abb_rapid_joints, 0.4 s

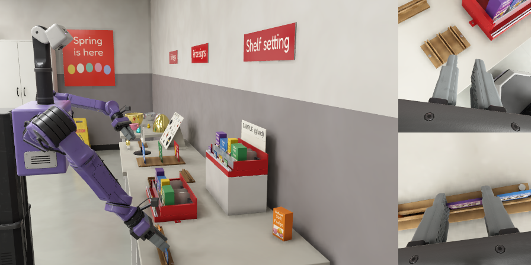R joints 146 68 -17 123 -17 33 110, 450 -408 42, 68 -1 -74, -1 -100 0, 43. L joints 61 119 108 119 123 58 -79, 401 432 249, 49 -50 -71, -71 -70 0, 20. Torso joints 787. Base. Camera 293 -1560 628, 23 96 -18, 97 -24 0
T_ROB_R: MoveAbsJ [146.0,68.4,-16.8,122.5,-17.1,32.7,110.5], vmax, fine, tool0;
T_ROB_R: g_MoveTo 43.5;
T_ROB_L: MoveAbsJ [61.4,119.4,108.3,119.2,123.1,58.1,-78.8], vmax, fine, tool0;
T_ROB_L: g_MoveTo 20.4;
Set_torso [786.9];
Set_base [0.0,0.0,0.0];

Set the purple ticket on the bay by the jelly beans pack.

T_ROB_R: MoveAbsJ [149.3,59.7,-15.1,131.1,-10.4,38.3,110.2], vmax, fine, tool0;
T_ROB_R: g_MoveTo 39.6;
T_ROB_L: MoveAbsJ [61.4,119.3,108.3,119.1,123.1,58.2,-78.8], vmax, fine, tool0;
Set_base [0.1,0.0,0.0];
